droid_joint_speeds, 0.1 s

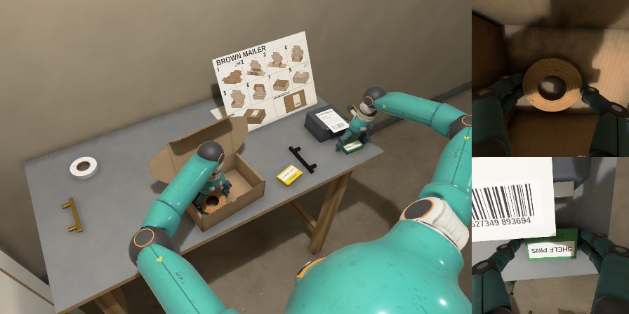R joints 62 95 -52 81 -82 69 -77, 492 -562 18, 10 -1 -99, -16 -99 -1, 96, tips 0 -57 146, 12 56 147, -12 56 146. L joints 99 31 -66 75 -104 91 -27, 567 12 20, 5 0 -100, -1 -100 0, 81, tips 0 52 146, 12 -47 147, -12 -44 147. Torso joints 406. Base. Camera 4 329 930, 55 -40 -74, -58 -82 1

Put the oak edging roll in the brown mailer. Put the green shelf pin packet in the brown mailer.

[0.00, 0.00, 0.00, 0.00, 0.00, 0.00, 0.00, 0.29, 0.000, 0.011, 0.000, 0.000, -0.013, 0.000, 0.000, -0.021, -0.001, 0.03, 0.01, 0.02, 0.01, 0.02, 0.03, 0.00, 0.32, 0.000, 0.019, -0.001, 0.000, -0.015, 0.000, 0.000, -0.016, 0.000, 0.000, 0.000, 0.000, 0.00]
